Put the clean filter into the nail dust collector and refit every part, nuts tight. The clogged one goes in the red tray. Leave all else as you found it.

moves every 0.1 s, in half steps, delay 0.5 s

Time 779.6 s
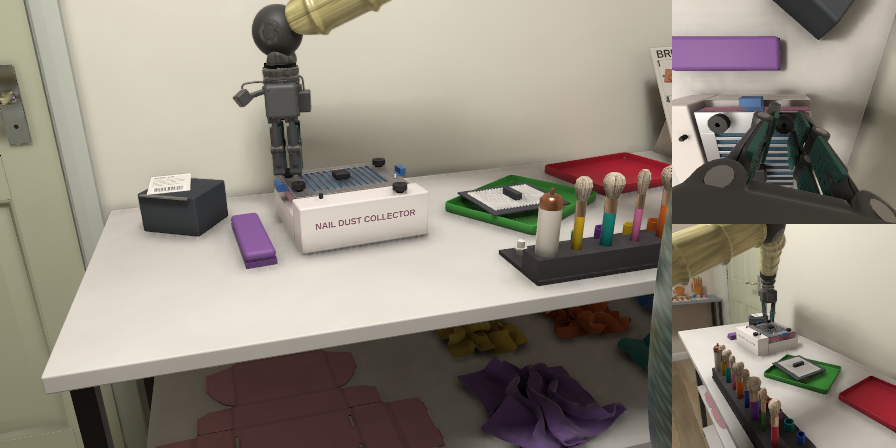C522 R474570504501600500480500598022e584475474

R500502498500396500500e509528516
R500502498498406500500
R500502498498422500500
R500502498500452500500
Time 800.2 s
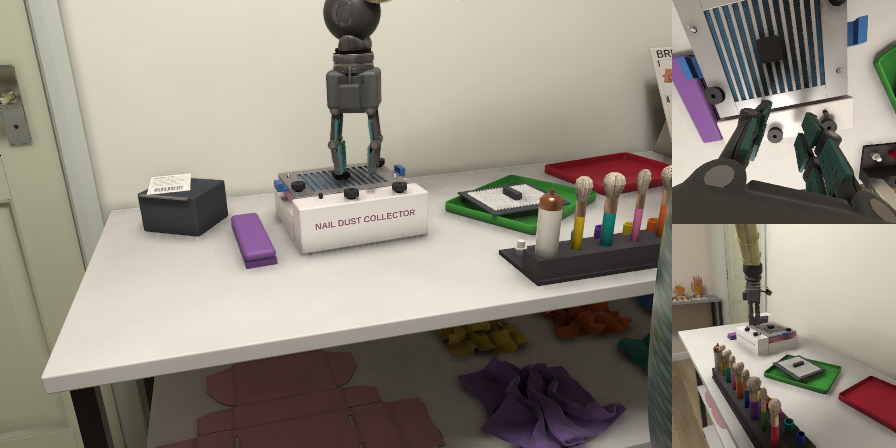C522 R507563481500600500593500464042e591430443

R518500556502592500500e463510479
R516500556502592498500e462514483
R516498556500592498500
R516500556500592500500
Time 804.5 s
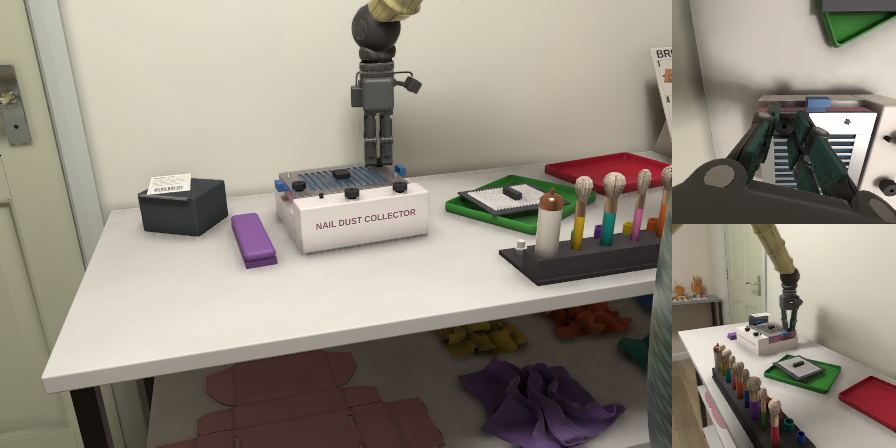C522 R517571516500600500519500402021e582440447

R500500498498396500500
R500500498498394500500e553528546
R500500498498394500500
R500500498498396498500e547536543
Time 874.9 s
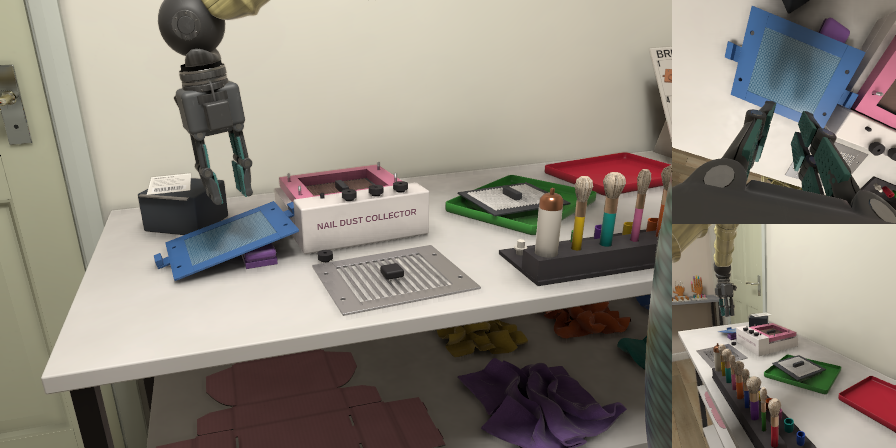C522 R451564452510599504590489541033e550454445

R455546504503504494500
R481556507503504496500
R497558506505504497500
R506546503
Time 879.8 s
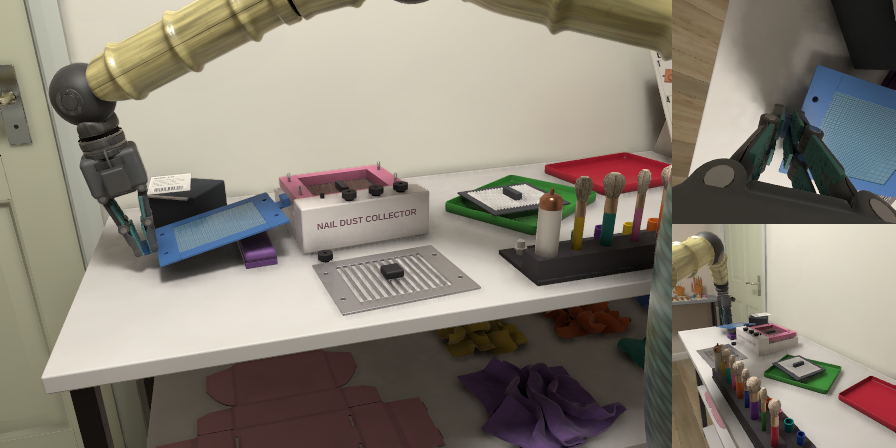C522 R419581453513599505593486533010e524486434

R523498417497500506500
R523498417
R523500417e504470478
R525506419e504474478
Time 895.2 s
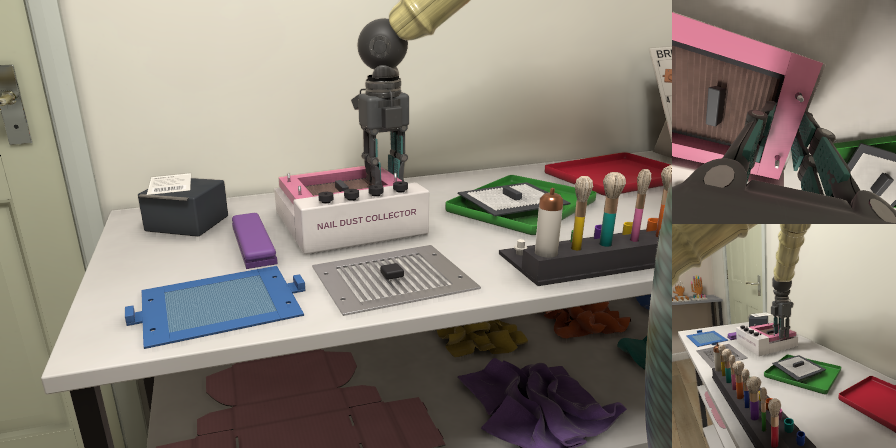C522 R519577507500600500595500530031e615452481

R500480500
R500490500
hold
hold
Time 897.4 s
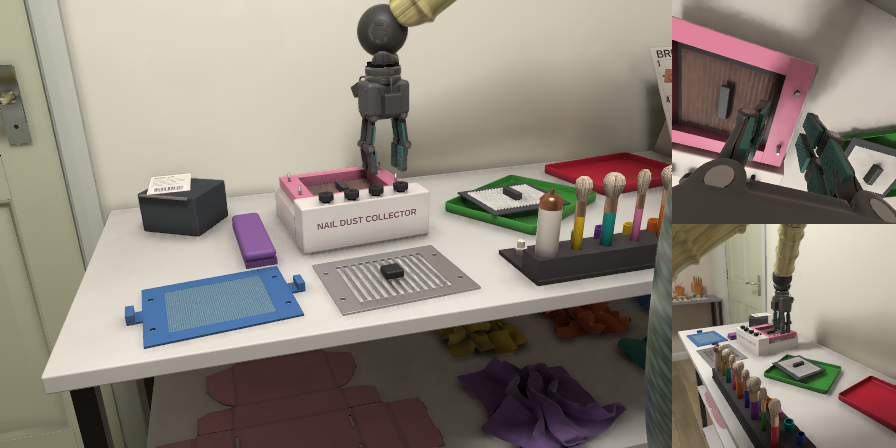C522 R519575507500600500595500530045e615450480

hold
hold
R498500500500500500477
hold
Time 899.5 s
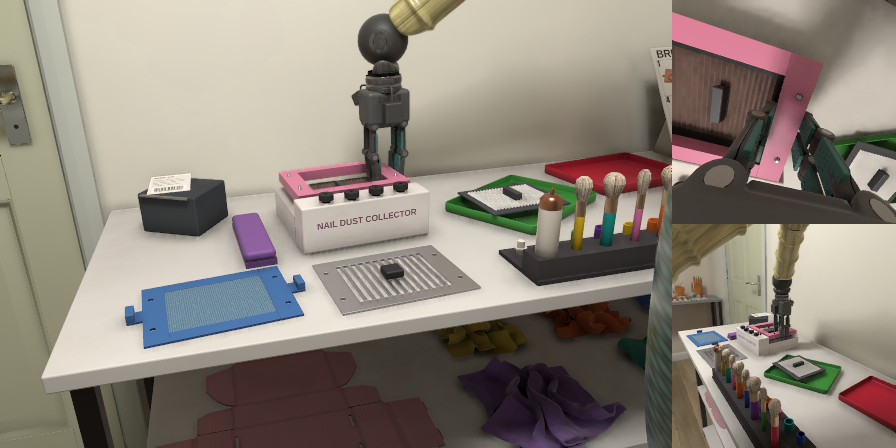C522 R519575507500600500595500530031e615450480

R500488500
R500488498
R500488500
R500490500
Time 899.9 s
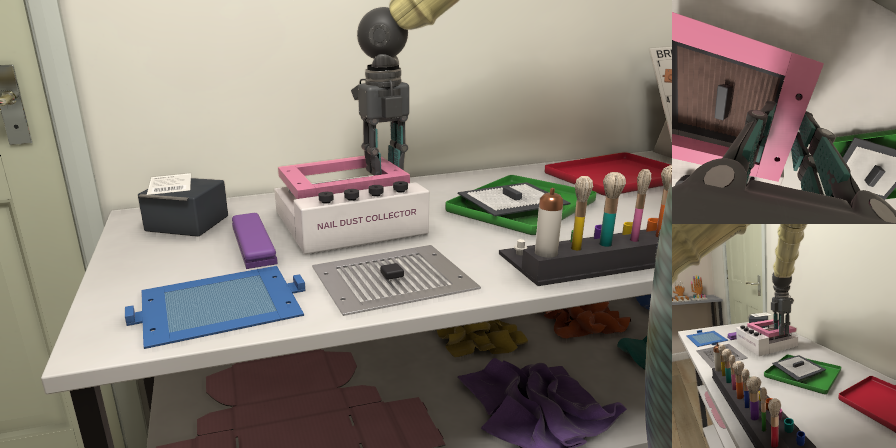C522 R519572507500600500595500530031e616450480

R500490498
R500492498
hold
hold
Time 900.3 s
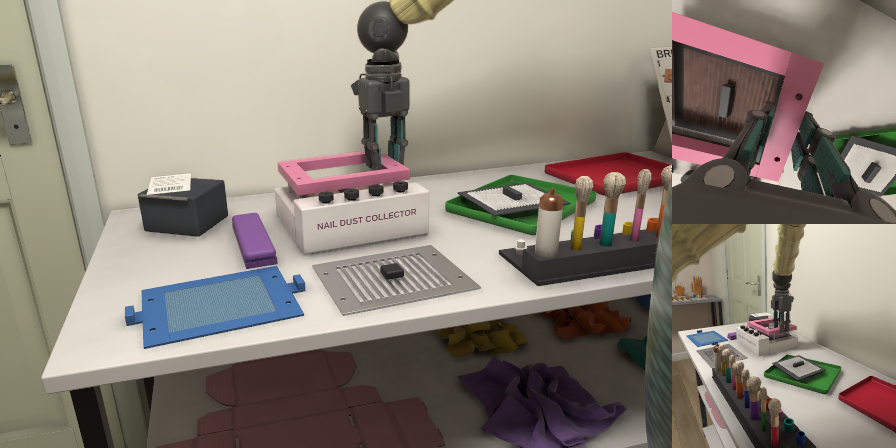C522 R519570507500600500595500530031e617448479

hold
R498486498
R501474496
R503466484e516484491
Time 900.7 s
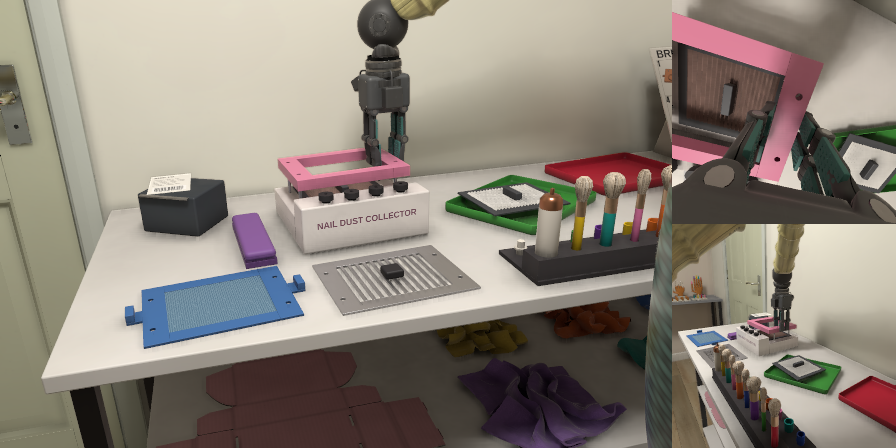C522 R519569506500600500595500530031e617448479

R508468467e521478487
R514478444e520472481
R520490422e518468477
R524498409e517468475
R527498405e515466472
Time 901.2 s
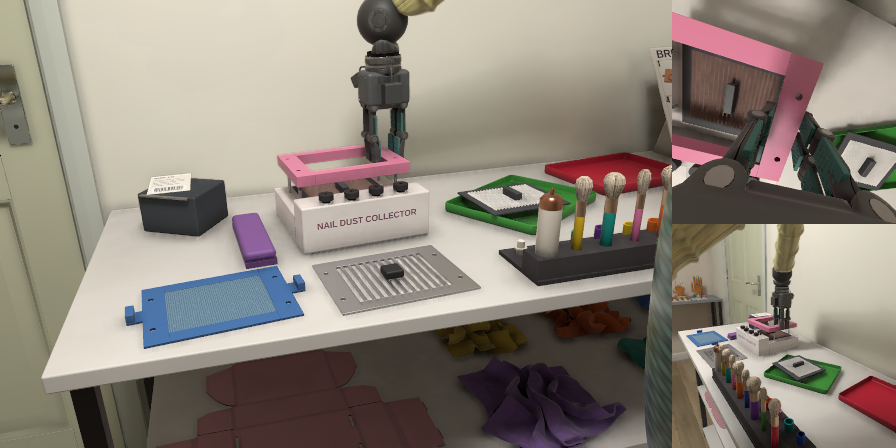C522 R520565506500600500595500530031e619446478

R527498403e513466470
R525498403e510468469
R526498401e506468468
R525500403e504468468
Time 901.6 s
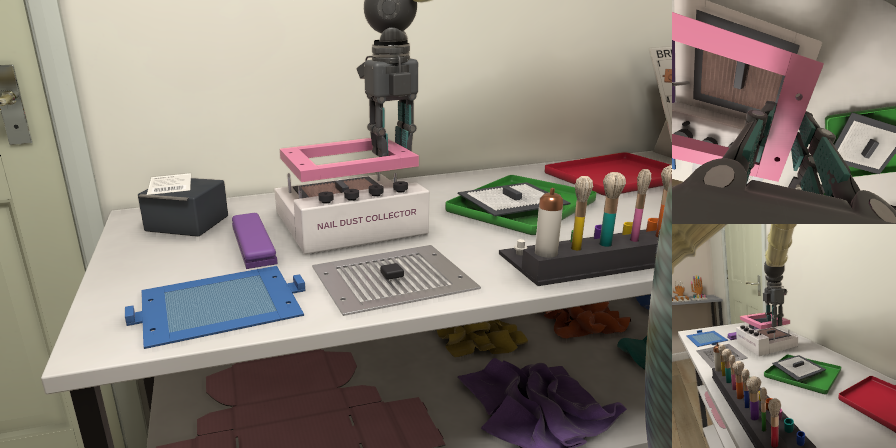C522 R523562492500600501595500530031e623438472

R527508405e495472469
R526518409e485476471
R520532422e471484479
R515550440e455496488
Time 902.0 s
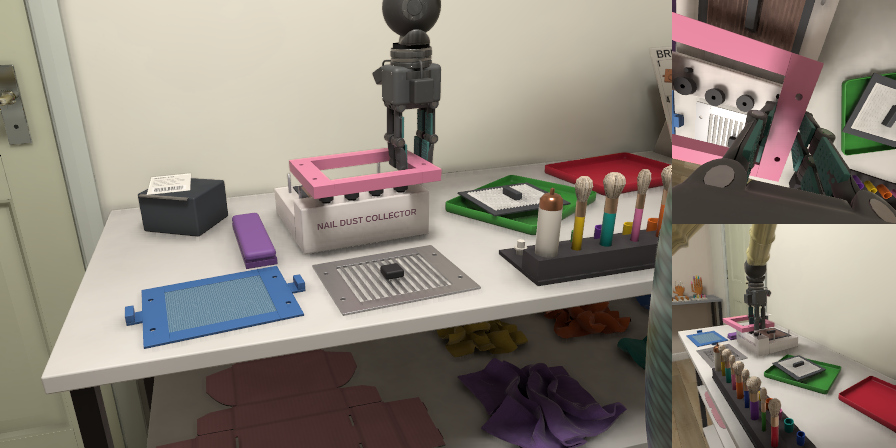C522 R529562471500600501595500530031e624430465

R510568465e443510498
R505576485e436520505
R501574496e433524508
R500566500e438522505
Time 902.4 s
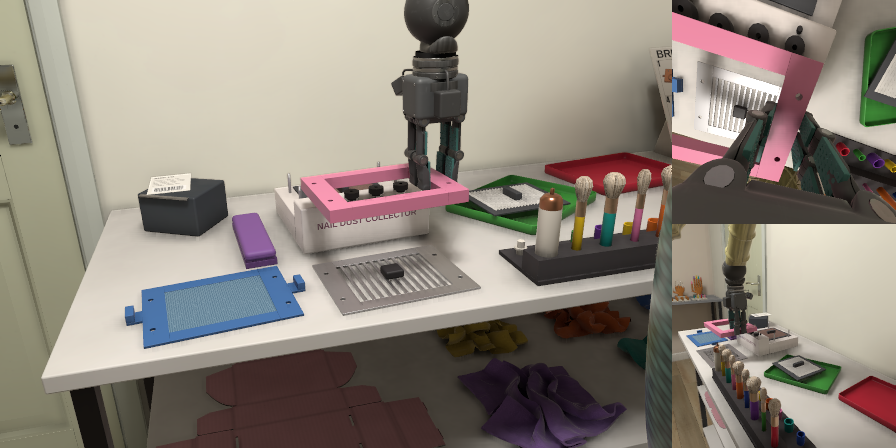C522 R535565451500600501595500530031e620424458

R500546500e455518502
R500528498e474510499
R500516500e484506499
R500510500e488506498
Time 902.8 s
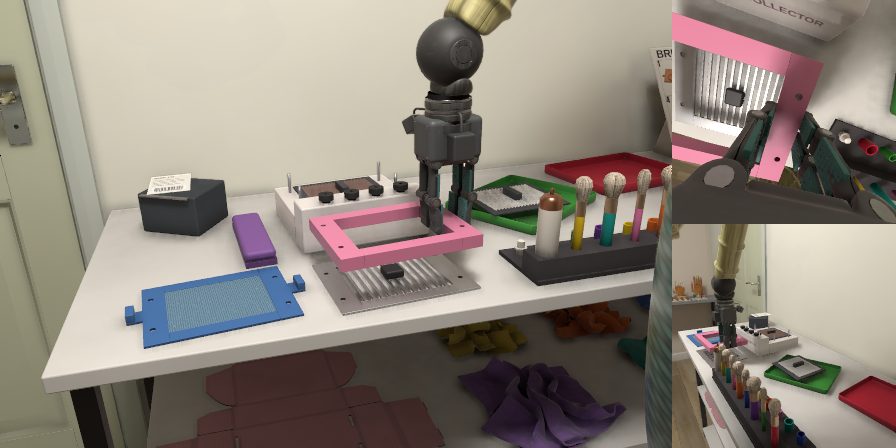C522 R537581444501600500595500530031e605428458

R500504500e496502499
R500500498e500502502
Re498502500
hold
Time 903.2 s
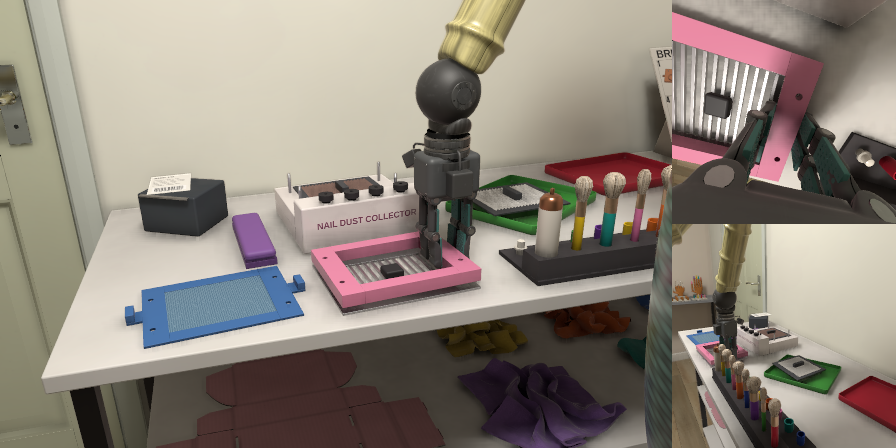C522 R537591444500600500595500530031e597431458

R500500500
R500502500
R500498500
hold
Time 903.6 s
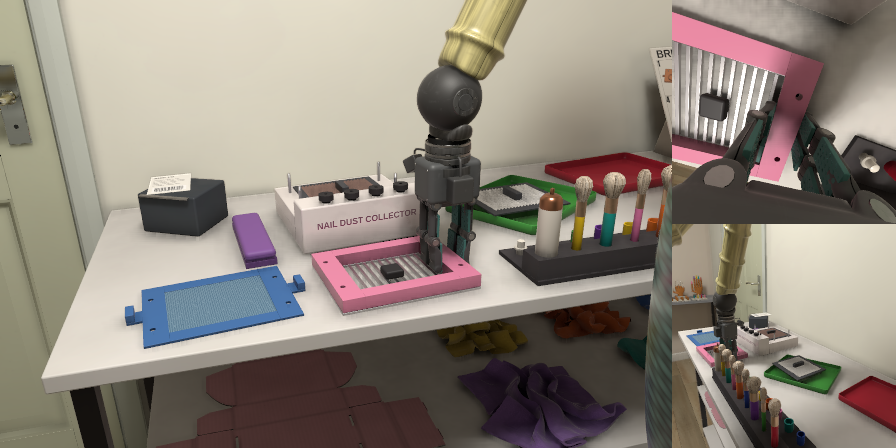C522 R537591444500600500595500530031e597431458

hold
hold
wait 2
R500500500500500500510
hold
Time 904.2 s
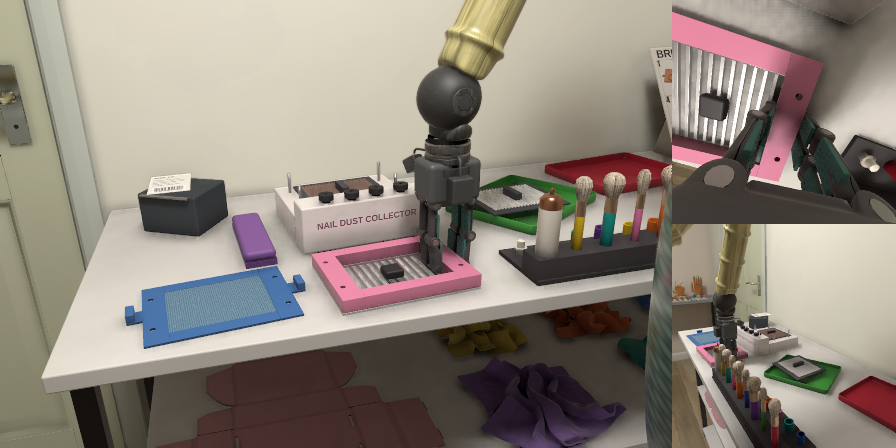C522 R537591444500600500595500530031e597431458

hold
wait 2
R500490498
R500476498
R500450500
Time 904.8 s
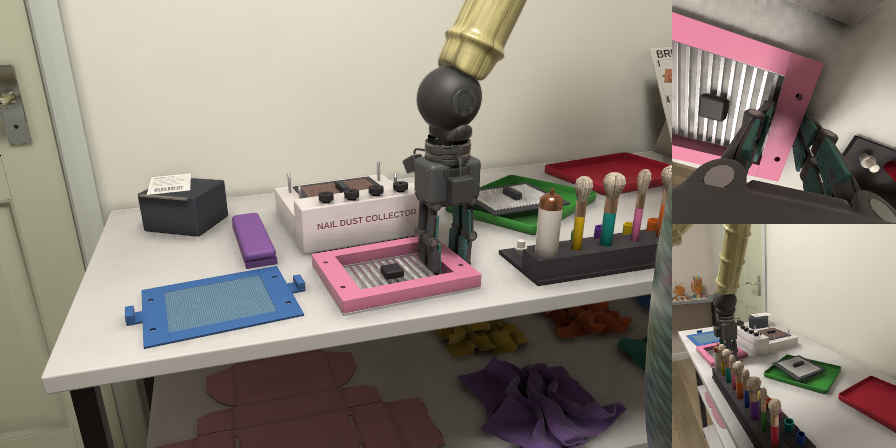C522 R537591444500600500595500530041e597431458

R498426500e568472494
R492410509e582476498
R484408522500500500494e579484502
R472424542e557500512
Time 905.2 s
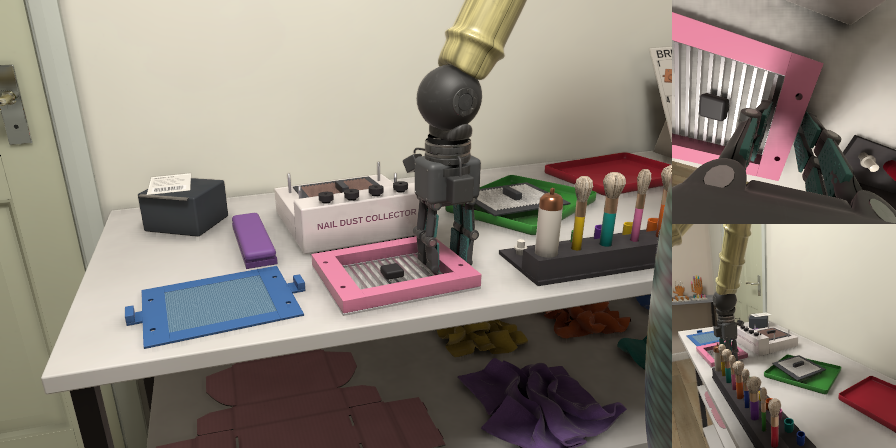C522 R537589444500600500595500530041e599430458

R459446562e528514523
R446470578e501526531
R440490587e480536533
R439500589e471540536
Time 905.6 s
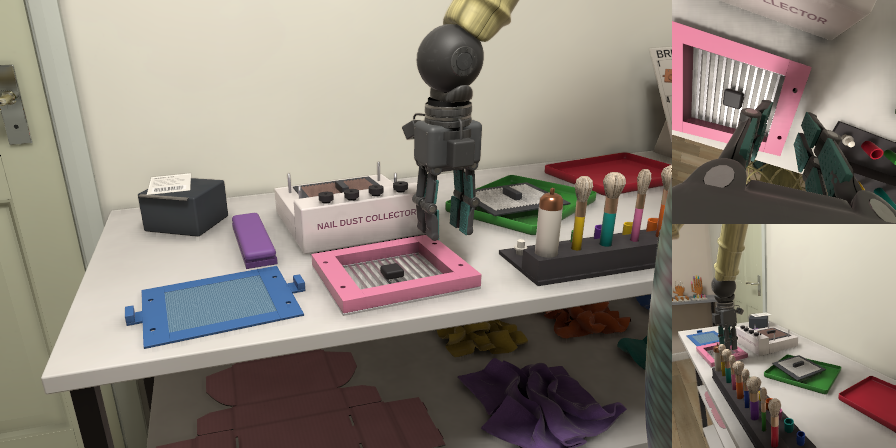C522 R536573445500600500595500530041e615424457

R439500591502500500500e468540533
R439500591e464540530
R438502588e463540528
R438502586e459542527
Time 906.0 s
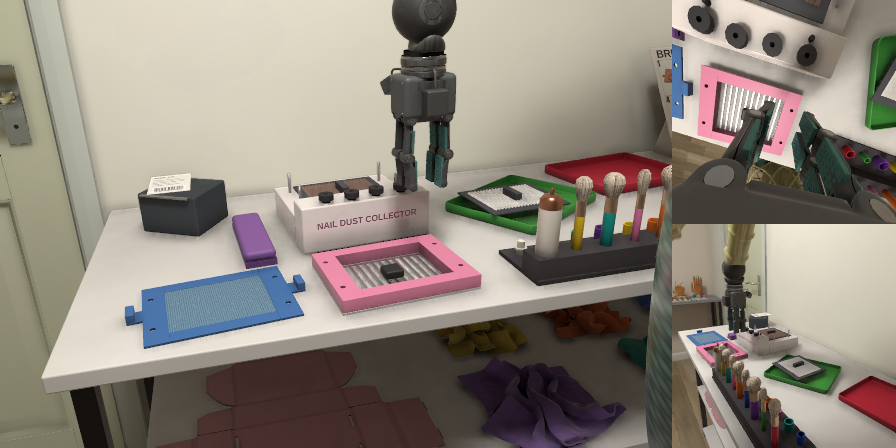C522 R526562459500600500595500530035e618429463

R440502587e459542525
R450506574e462538520
R462512554e467532514
R476520532e476524510
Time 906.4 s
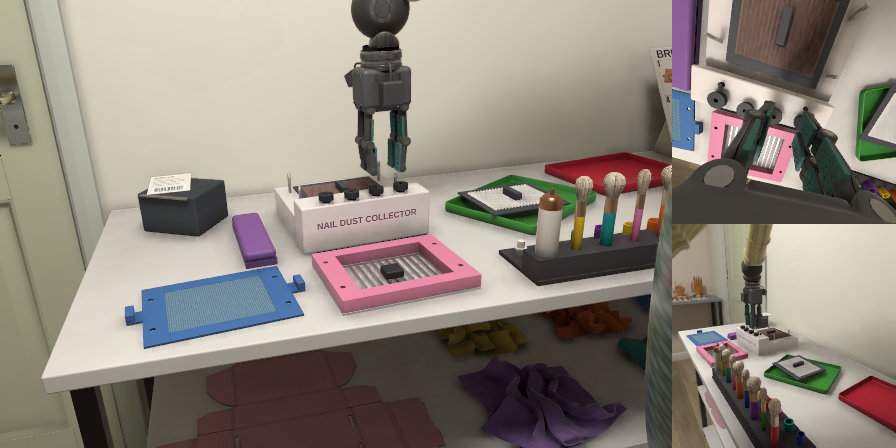C522 R511562482500600500595500530035e610439470

R489526514e484516507
R497520504
hold
hold
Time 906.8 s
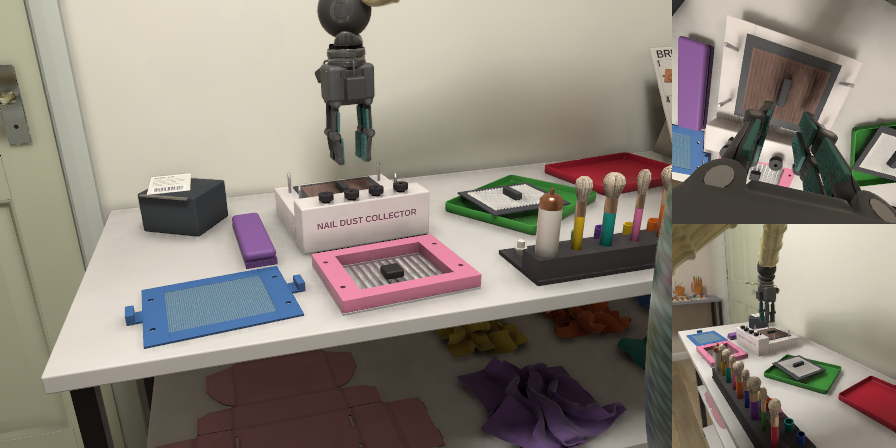C522 R500564498500600500595500530035e602447475

hold
hold
R500514500500500500492
R500526500
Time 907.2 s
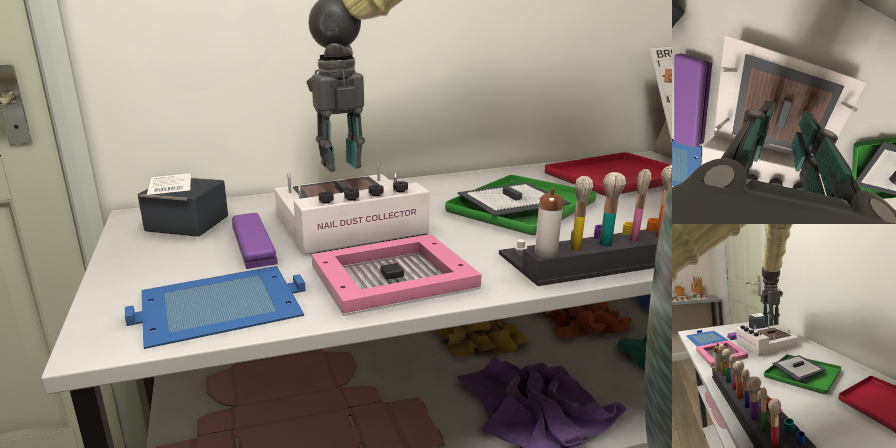C522 R499567500500600500595500530035e600450476

R500534500
R500536500
R500532498
R498524500e493514507
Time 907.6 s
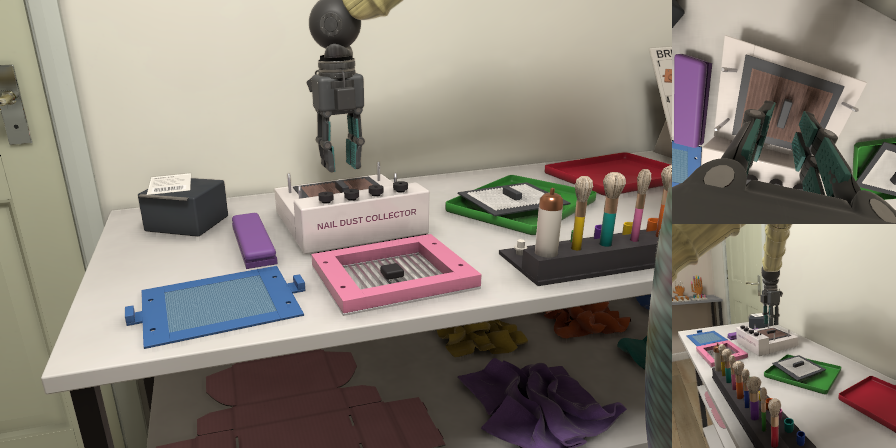C522 R499568500500600500595500530035e600450476

R500514500e499510506
Re500504502
R500498498
R498498498500500500482
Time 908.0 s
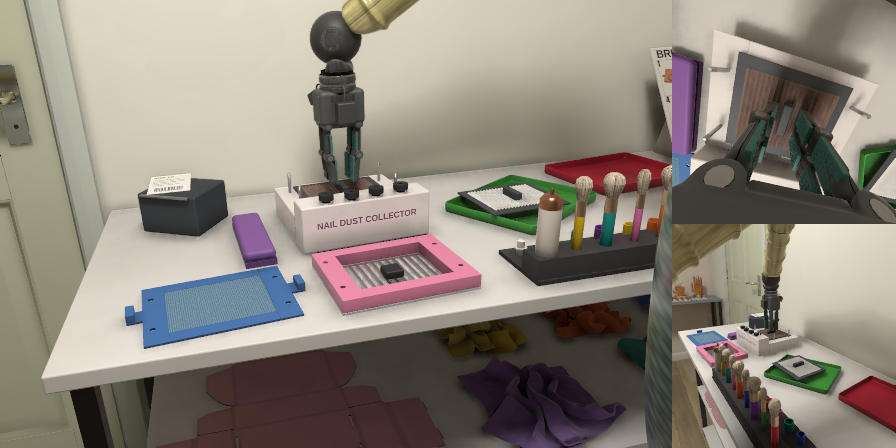C522 R499575500500600500595500530027e597453477

hold
R500500500
hold
hold
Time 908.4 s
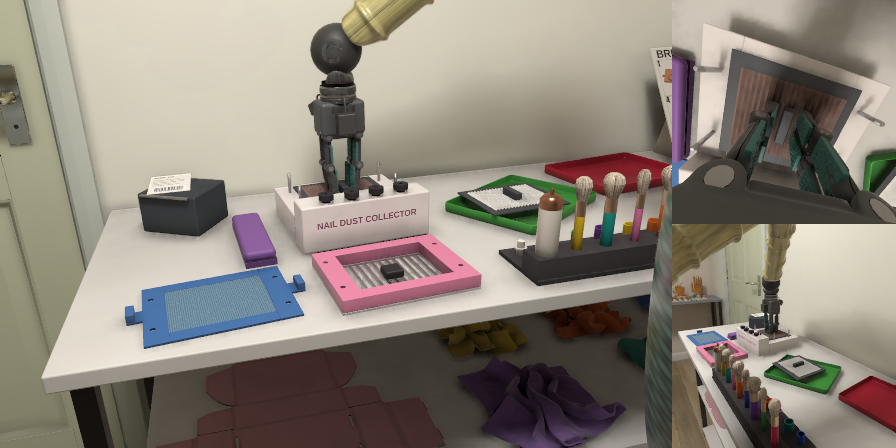C522 R499578500500600500595500530027e597454478

R500498500500500500496
hold
hold
hold
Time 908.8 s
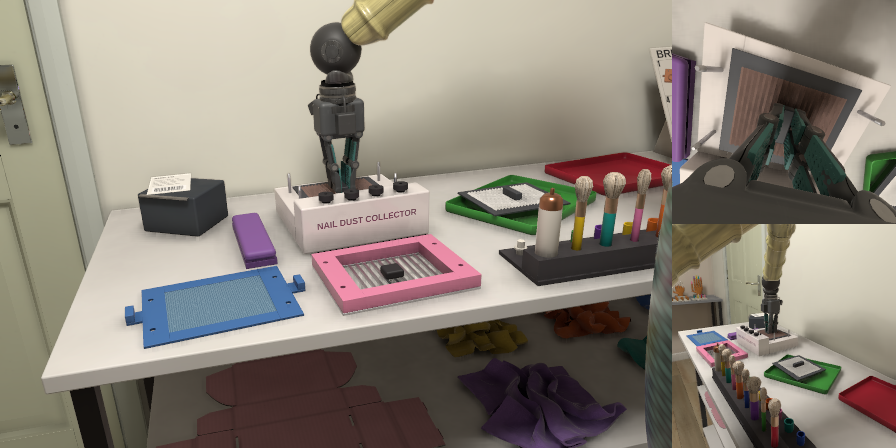C522 R499578500500600500595500530012e597454478

hold
hold
R502498500
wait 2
R500498500
R500494500
R500488498
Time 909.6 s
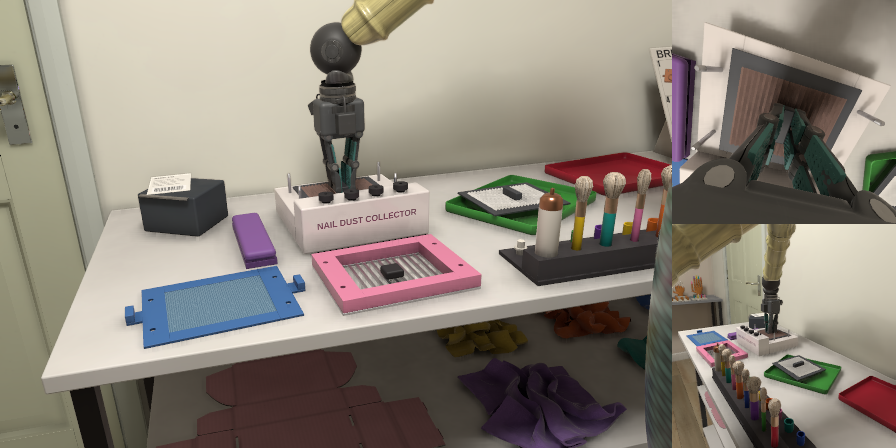C522 R499578500500600500595500530012e597454478

R500486498
R500486500
R500486500
R500486500
R500486498
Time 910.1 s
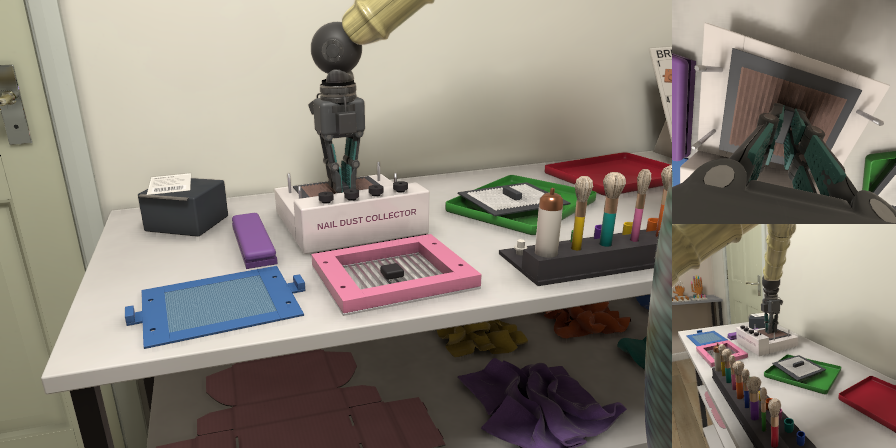C522 R499577500500600500595500530012e597454478

R498488498
hold
R500498500
hold
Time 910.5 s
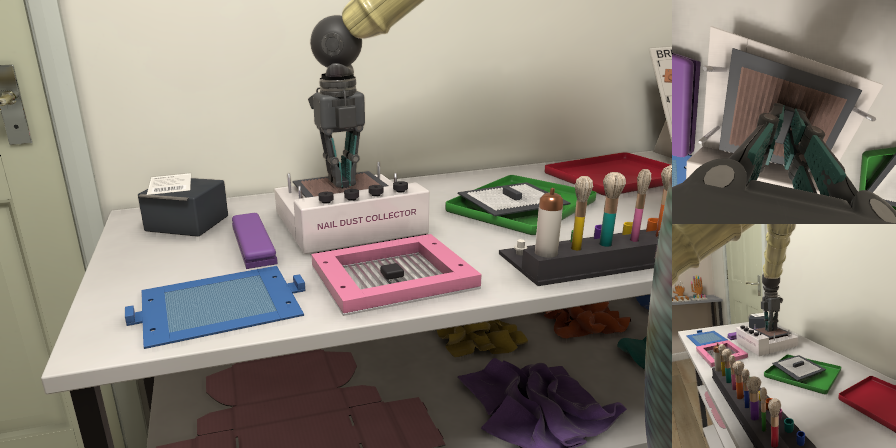C522 R499574500500600500595500530012e598453477

hold
R500490500
R500478500
R500462498e513488496
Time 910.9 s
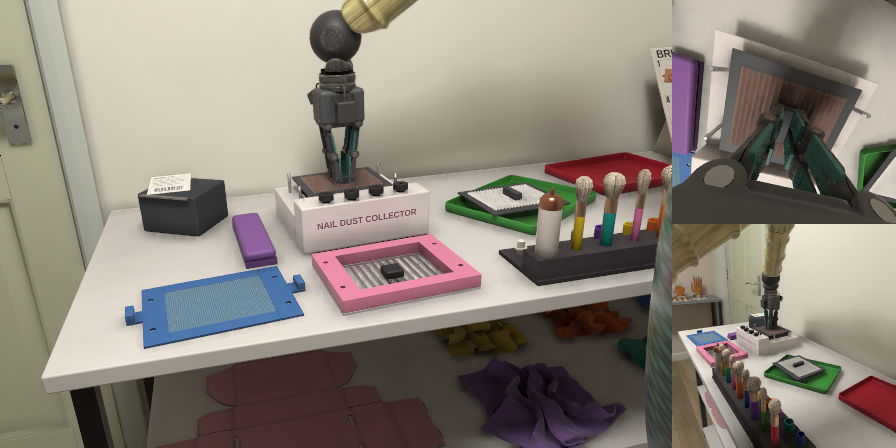C522 R499573500500600500595500530012e598452477

R498448498e517484495
R498444500e516480491
R500446500e514480488
R500458498e512484492
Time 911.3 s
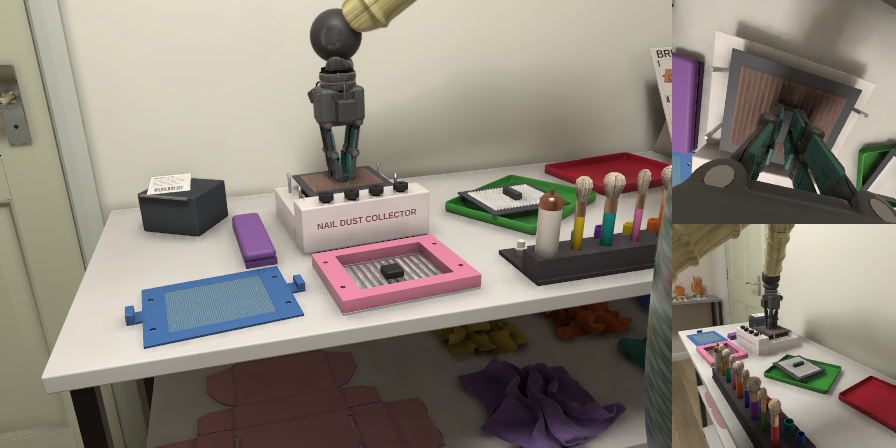C522 R499571500500600500595500530012e599451476

R500474500e505490495
R498488500e500496498
hold
hold
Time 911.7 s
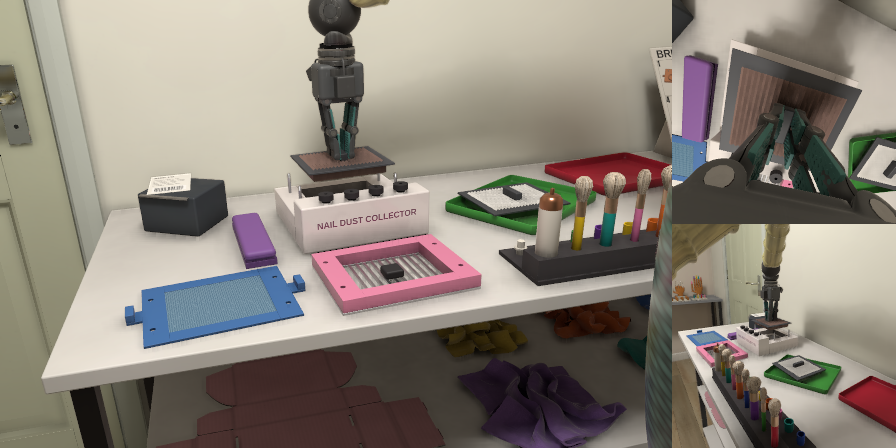C522 R499560500500600500595500530012e602447475

hold
hold
hold
R500500500
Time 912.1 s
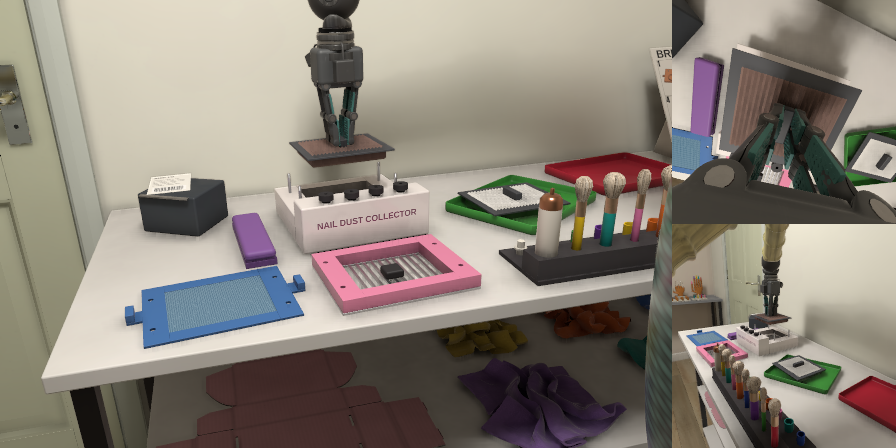C522 R499556500500600500595500530012e603445474

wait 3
B500500495
B500500481
R504498501 B500500463
B500500451
B500500450
B500500458
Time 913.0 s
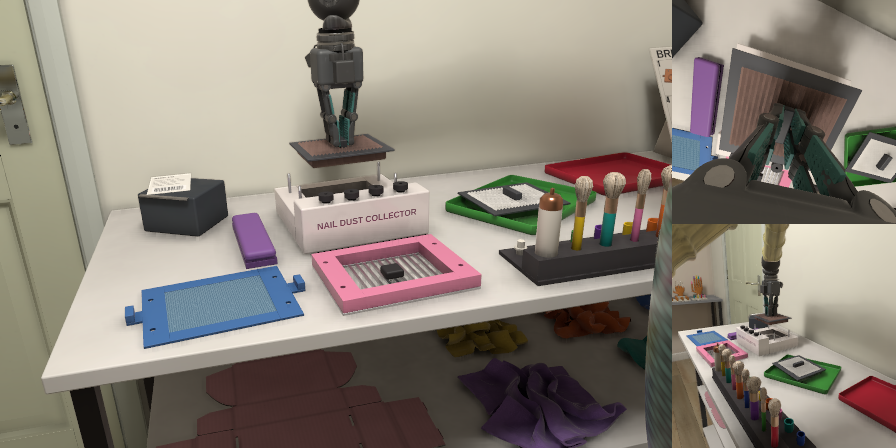C522 R501556501500600500596500529012e604445474

B500500473
hold
R494500497
hold
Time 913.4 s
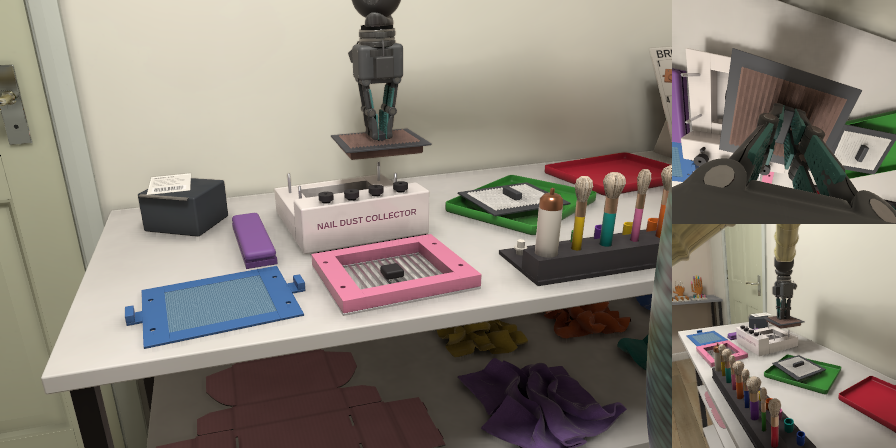C522 R527556514500600500599500515012e624445473

hold
R502498500
hold
hold
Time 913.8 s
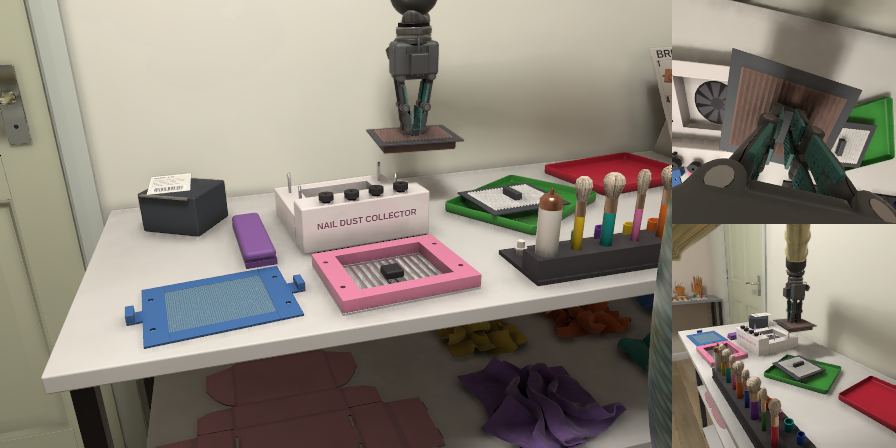C522 R533556516500600500599500512012e631445472

R512498502
R529498507500498500500
R556498514500496500500
R578500520500496500500e568500504
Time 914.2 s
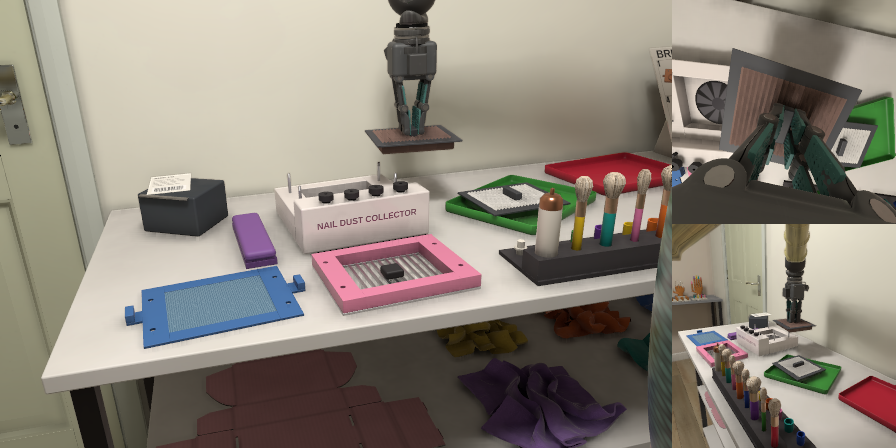C522 R533556516500600500599500512012e631445472

R593500523500494500500e584504505
R601498526498494500500e587504499
R603498526498494498500e588506497
R601498524500494498500e586508495
